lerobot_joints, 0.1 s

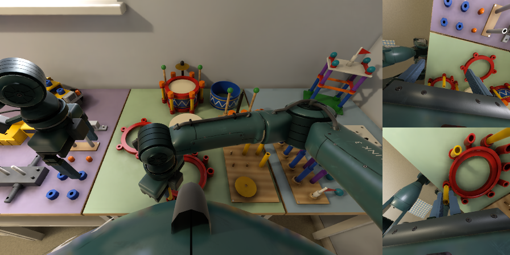R joints 71 4 -93 107 71 -92 43, 293 64 88, 0 0 -100, 87 -50 0, 14. L joints 77 71 -76 130 87 -93 -31, 343 269 185, 1 -1 -100, 100 0 1, 100. Torso joints 368. Base. Head 0 48. Camera 108 0 546, 67 0 -74, 0 -100 0
{"right_j1.pos": 71.0, "right_j2.pos": 4.3, "right_j3.pos": -92.8, "right_j4.pos": 107.4, "right_j5.pos": 70.7, "right_j6.pos": -91.9, "right_j7.pos": 43.1, "right_grip.pos": 13, "left_j1.pos": 76.8, "left_j2.pos": 70.9, "left_j3.pos": -75.7, "left_j4.pos": 130.2, "left_j5.pos": 87.4, "left_j6.pos": -93.4, "left_j7.pos": -31.4, "left_grip.pos": 91, "t1.pos": 367.8, "forward.pos": 0.0, "left.pos": 0.0, "turn_left.pos": 0.0, "pan.pos": 0.0, "tilt.pos": 48.0}

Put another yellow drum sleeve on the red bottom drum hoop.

{"right_j1.pos": 70.7, "right_j2.pos": 4.3, "right_j3.pos": -93.1, "right_j4.pos": 107.2, "right_j5.pos": 70.3, "right_j6.pos": -91.6, "right_j7.pos": 43.0, "right_grip.pos": 7, "left_j1.pos": 76.8, "left_j2.pos": 70.9, "left_j3.pos": -75.7, "left_j4.pos": 130.2, "left_j5.pos": 87.4, "left_j6.pos": -93.4, "left_j7.pos": -31.4, "left_grip.pos": 91, "t1.pos": 367.8, "forward.pos": 0.0, "left.pos": 0.0, "turn_left.pos": 0.0, "pan.pos": 0.0, "tilt.pos": 48.0}
